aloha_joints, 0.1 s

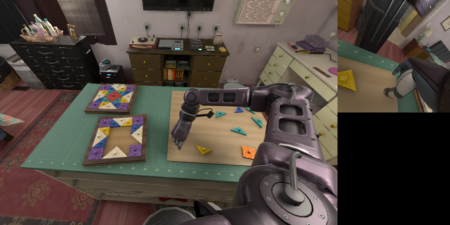R joints 75 69 -95 110 117 -71 -92, 336 -217 915, 0 -1 -100, -53 84 0, 25, tips 12 14 105, 13 66 105, 5 36 62, -8 34 55, -18 33 50. Torso joints 696. Base. Head -28 48. Camera 115 -34 1417, 59 -32 -74, -47 -88 0
[1.308, 1.208, -1.662, 1.915, 2.041, -1.247, -1.601, 0.31, 0.012, 0.014, 0.105, 0.013, 0.066, 0.105, 0.005, 0.036, 0.062, -0.008, 0.034, 0.055, -0.018, 0.033, 0.050, 0.696, 0.000, 0.000, 0.000, -0.487, 0.836]

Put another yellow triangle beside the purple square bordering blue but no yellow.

[1.306, 1.219, -1.662, 1.918, 2.043, -1.247, -1.611, 0.31, 0.012, 0.013, 0.105, 0.012, 0.066, 0.105, 0.005, 0.036, 0.063, -0.008, 0.034, 0.055, -0.018, 0.033, 0.049, 0.696, -0.006, -0.010, 0.001, -0.487, 0.836]
